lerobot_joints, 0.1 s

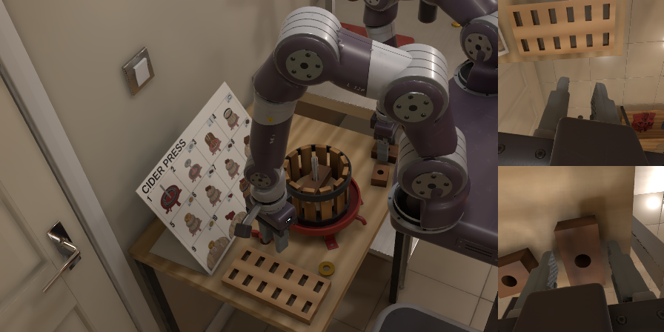R joints 19 59 45 91 0 -15 -22, 293 -269 31, 0 0 -100, 5 -100 0, 58. L joints 19 15 40 113 0 12 -124, 330 279 253, 0 0 -100, -97 26 0, 28. Torso joints 914. Base. Camera -87 859 1219, 43 -55 -72, -85 -51 -12
{"right_j1.pos": 19.2, "right_j2.pos": 59.3, "right_j3.pos": 45.1, "right_j4.pos": 90.6, "right_j5.pos": -0.4, "right_j6.pos": -14.9, "right_j7.pos": -21.8, "right_grip.pos": 62, "left_j1.pos": 18.6, "left_j2.pos": 14.8, "left_j3.pos": 40.0, "left_j4.pos": 112.8, "left_j5.pos": 0.2, "left_j6.pos": 12.4, "left_j7.pos": -123.9, "left_grip.pos": 29, "t1.pos": 914.1, "forward.pos": 0.0, "left.pos": 0.0, "turn_left.pos": 0.0}

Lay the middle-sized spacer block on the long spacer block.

{"right_j1.pos": 19.4, "right_j2.pos": 60.5, "right_j3.pos": 45.0, "right_j4.pos": 89.5, "right_j5.pos": -0.4, "right_j6.pos": -14.9, "right_j7.pos": -22.0, "right_grip.pos": 20, "left_j1.pos": 18.6, "left_j2.pos": 14.7, "left_j3.pos": 40.0, "left_j4.pos": 112.9, "left_j5.pos": 0.2, "left_j6.pos": 12.3, "left_j7.pos": -123.9, "left_grip.pos": 29, "t1.pos": 914.2, "forward.pos": -0.1, "left.pos": 0.0, "turn_left.pos": 0.0}
